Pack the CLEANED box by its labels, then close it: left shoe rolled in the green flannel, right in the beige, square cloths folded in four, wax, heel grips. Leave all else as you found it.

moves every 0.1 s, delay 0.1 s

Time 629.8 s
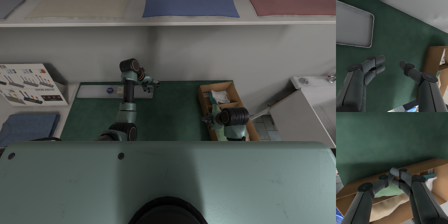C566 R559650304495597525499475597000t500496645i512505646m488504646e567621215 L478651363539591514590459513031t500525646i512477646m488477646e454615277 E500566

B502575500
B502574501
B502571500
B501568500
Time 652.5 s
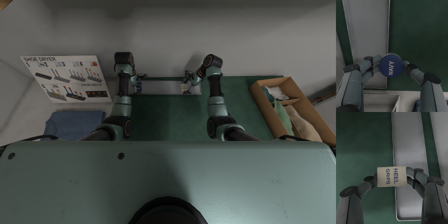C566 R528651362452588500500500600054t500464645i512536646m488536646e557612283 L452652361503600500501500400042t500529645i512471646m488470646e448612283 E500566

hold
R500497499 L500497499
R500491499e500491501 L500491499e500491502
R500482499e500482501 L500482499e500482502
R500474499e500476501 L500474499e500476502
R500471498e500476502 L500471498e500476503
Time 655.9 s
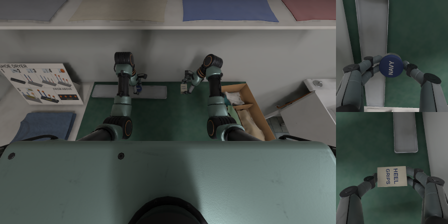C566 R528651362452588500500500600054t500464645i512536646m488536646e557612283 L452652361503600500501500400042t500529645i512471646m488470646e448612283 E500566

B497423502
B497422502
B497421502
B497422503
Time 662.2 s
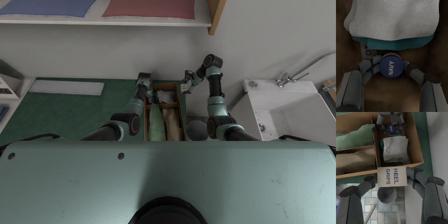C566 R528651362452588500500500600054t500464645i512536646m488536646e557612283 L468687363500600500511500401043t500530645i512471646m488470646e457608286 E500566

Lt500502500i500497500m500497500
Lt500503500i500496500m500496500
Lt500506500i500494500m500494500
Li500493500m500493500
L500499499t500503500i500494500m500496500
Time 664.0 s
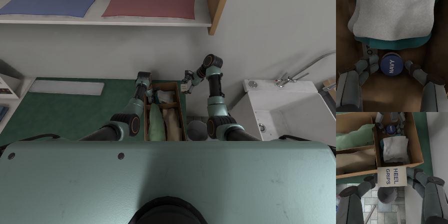C566 R528651362452588500500500600054t500464645i512536646m488536646e557612283 L468684363502600500511500401057t500537646i512463646m488463647e457609285 E500566

L499485498501500497500
L500482499500500496500
L500480499500500495500
L499479499500500495500
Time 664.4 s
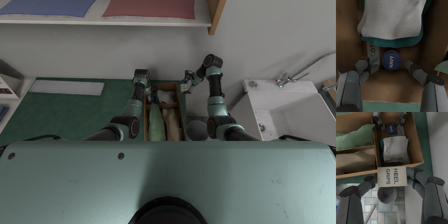C566 R528651362452588500500500600054t500464645i512536646m488536646e557612283 L468678363507600501511500401057t500537646i512463646m488463647e456611283 E500566

L499478499501500495500
L498476499501500495500
L498475498500500495500
L498476499500500495500
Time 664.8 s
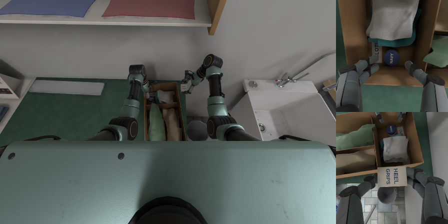C566 R528651362452588500500500600054t500464645i512536646m488536646e557612283 L467669363514599502511500401057t500537646i512463646m488463647e454612282 E500566

L498477499500500496500
L498483499500500497500
L499487499500500498500
L500493499
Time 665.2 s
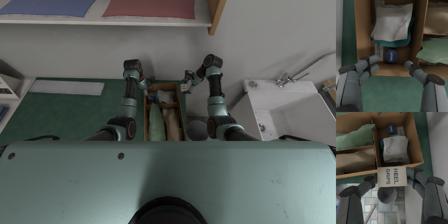C566 R528651362452588500500500600054t500464645i512536646m488536646e557612283 L467661363519598502511500401057t500537646i512463646m488463647e453612282 E500566

L500497499500500499500
L500499499
hold
hold
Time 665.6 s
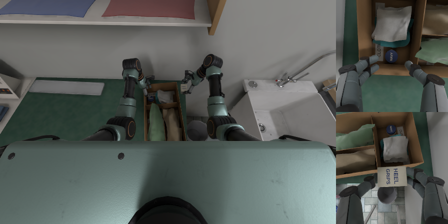C566 R528651362452588500500500600054t500464645i512536646m488536646e557612283 L467660363520598502511500401057t500537646i512463646m488463647e452612282 E500566

R497499499 L497497498
R493499500500499501500 L494496496501500501500
R487499502500498501500 L490494494
R483500503500497501500 L488493492501500501500
R480500503500497501500 L484492491501500502500
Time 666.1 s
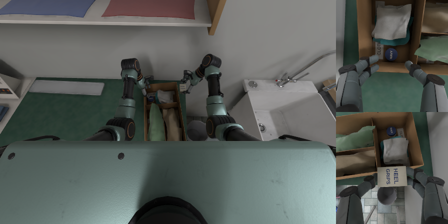C566 R525651363451587499499501600054t500464645i512536646m488536646e555611284 L465659362519598503511501401057t500537646i512463646m488463647e451613281 E500566

R478500504501497501500 L482491490502500502500
R476500504501496502500 L481490489502500502500
R476501504500496502500 L481490488501500502500
R479504503500497501500 L481491489501500502500
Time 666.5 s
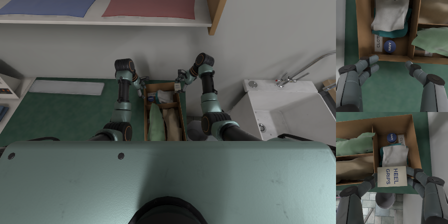C566 R516651365449586497493500600054t500464645i512536646m488536646e550609287 L458656358517598505511503401057t500537646i512463646m488463647e447616277 E500566

R481506502500498501500 L480492488501500502500
R483509501501498501500 L480494487502500502500
R485512500 L480495486502500503500
R488514498 L480496486502500503500
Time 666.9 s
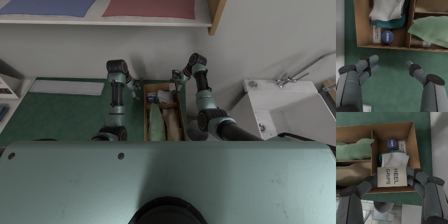C566 R508654366448585495490500599054t500464645i512536646m488536646e546606289 L450653353514599507511506401057t500537646i512463646m488463647e442618272 E500566

R489514498500500501500 L480497486501500502500
R491514498 L482498487501500502500
R492512498 L484498489501500502500
R495509498 L489498491501500501500
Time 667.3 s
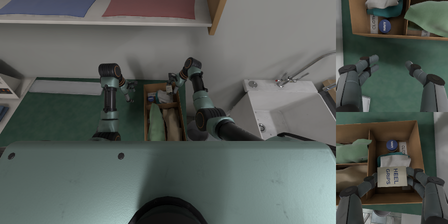C566 R503660366448585494489500599054t500464645i512536646m488536646e544605290 L442652348511599510511508401057t500537646i512463646m488463647e435620267 E500566

R497506498 L492498494501500501500
R499503499
L500499498
hold
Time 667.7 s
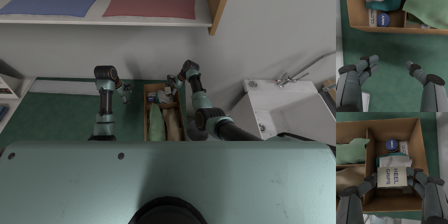C566 R501664366448585494489500599054t500464645i512536646m488536646e544605290 L438651346509599511511510401057t500537646i512463646m488463647e432620265 E500566

hold
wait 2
R501498498
hold
hold
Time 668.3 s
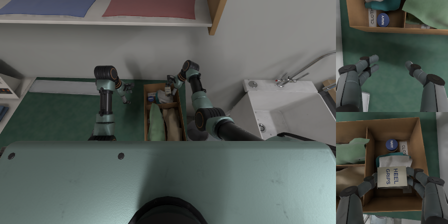C566 R501664366448585495489500599054t500464645i512536646m488536646e544605290 L438651346509599511510510401057t500537646i512463646m488463647e432620265 E500566

R501499498
L500499499
hold
R500500499
R500503499
R499507499500500499500
R498510499
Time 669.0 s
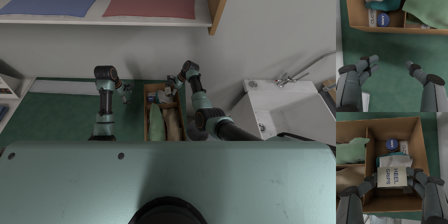C566 R501664365448585494489500599054t500464645i512536646m488536646e544605290 L438651346509599511510510401057t500537646i512463646m488463647e432620265 E500566

R497513499500500499500
R498514499501500498500
R498514499501500498500
R498513498501500498500
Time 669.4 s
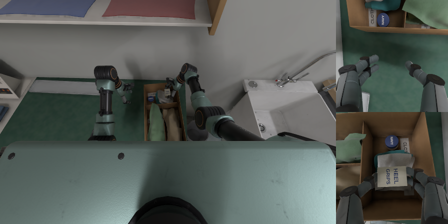C566 R501670365449586494489500599054t500464645i512536646m488536646e543604291 L438651346509599511510510401057t500537646i512463646m488463647e432620264 E500566

R498511498
R499510498500500499500
R500508499500500499500
R500507499
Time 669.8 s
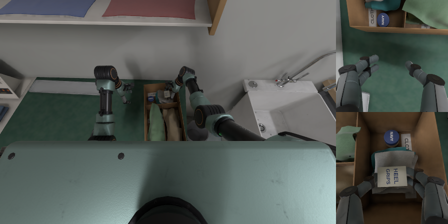C566 R500675365451587495489500599054t500464645i512536646m488536646e543602293 L438651346509599511510510401057t500537646i512463646m488463647e432620265 E500566

R500506499500500499500
R500504499
R500502498
hold
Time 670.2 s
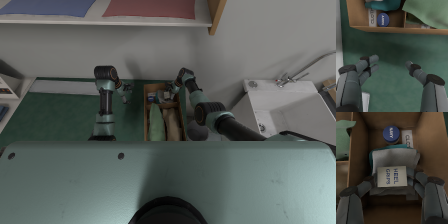C566 R499678365452588494489500599054t500464645i512536646m488536646e543601295 L438651346509599511510510401057t500537646i512463646m488463647e432620264 E500566

hold
hold
R500500499
R500501499
R500501499
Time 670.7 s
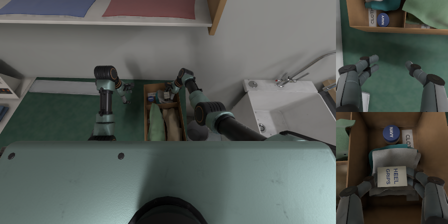C566 R499679365452588495489500599054t500464645i512536646m488536646e543600295 L438651346509599511510510401057t500537646i512463646m488463647e432620265 E500566

R501502498
R501502498
R500502498
hold
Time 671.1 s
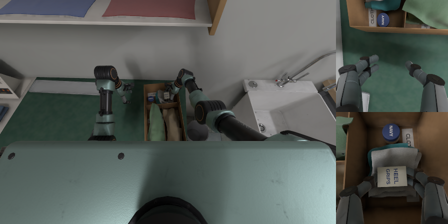C566 R499680365452588495489500599054t500464645i512536646m488536646e543600296 L438651346509599511510510401057t500537646i512463646m488463647e432620264 E500566

hold
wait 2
Rt500507499i500494500m500495500
Rt500499500i500499500m500499500
Rt500498500i500501500m500501500
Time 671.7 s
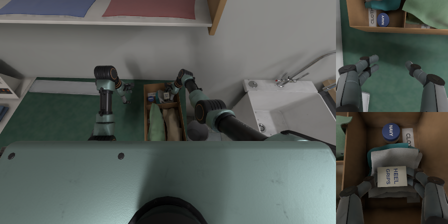C566 R499681365452588495489500599055t500464645i512536646m488536647e543599296 L438651346509599511510510401057t500537646i512463646m488463647e432620265 E500566

Rt500498500i500503500m500503500
Rt500497500i500504500m500504500
Rt500495500i500505500m500505500
Ri500503500m500503500
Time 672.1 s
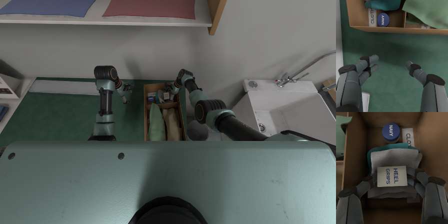C566 R499681365452588495489500599060t500461645i512539647m488539647e543599296 L438651346509599511510510401057t500537646i512463646m488463647e432620264 E500566

hold
hold
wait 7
R501496498
R502493498
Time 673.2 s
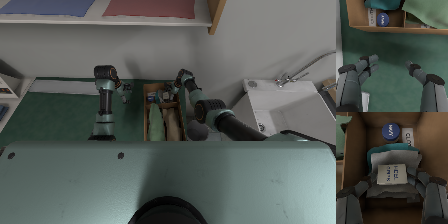C566 R499681365452588495489500599067t500457645i512541647m488541647e543599296 L438651346509599511510510401057t500537646i512463646m488463647e432620264 E500566

R502490498
R502488499500500501500
R502485499500500502500
R503484499500500502500
